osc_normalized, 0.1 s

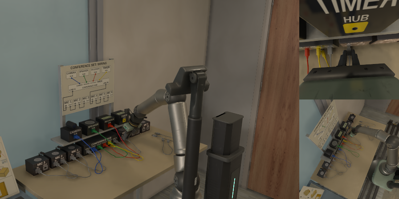R 608 -183 35, 50 0 -87, 0 -100 0, 14. Base. Camera -650 1101 806, 62 -73 -28, -76 -65 4

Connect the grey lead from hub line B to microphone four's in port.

[0.031, -0.001, -0.001, 0.000, -0.011, -0.001, 0.99, 0.000, 0.000, 0.000]
